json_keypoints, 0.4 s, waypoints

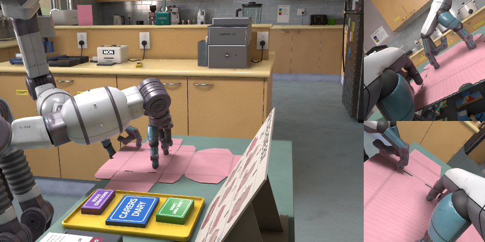R 573 -44 801, 1 0 -100, 11 99 0, 68, tips 21 -3 153, 21 118 155, 8 54 92. L 445 54 782, 59 4 -81, -81 -5 -59, 38, tips 22 -18 143, 22 -98 145, 8 -55 93. Base. Camera 820 -1329 1269, -13 96 -26, 99 13 -2
{"right": {"points": [572.1, -44.4, 921.1, 568.5, -88.1, 801.0, 578.0, -0.1, 801.2], "thumb": [21.4, -2.8, 152.9], "index": [21.4, 118.1, 154.6], "middle": [8.4, 54.0, 92.3]}, "left": {"points": [374.2, 49.7, 878.9, 421.2, 52.7, 764.8, 468.3, 55.4, 799.2], "thumb": [22.2, -17.6, 143.0], "index": [22.3, -98.1, 145.0], "middle": [8.3, -54.6, 92.8]}, "base": [0.0, 0.0, 0.000]}

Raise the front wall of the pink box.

{"right": {"points": [572.0, -44.5, 913.1, 568.5, -87.0, 793.0, 577.7, -1.6, 793.2], "thumb": [20.4, 0.1, 153.9], "index": [21.9, 118.8, 154.6], "middle": [8.4, 54.0, 92.5]}, "left": {"points": [401.4, 50.6, 908.7, 436.9, 51.8, 790.4, 487.2, 55.1, 820.0], "thumb": [22.1, -17.5, 143.0], "middle": [8.5, -54.6, 93.2]}, "base": [-0.1, -0.1, 0.000]}
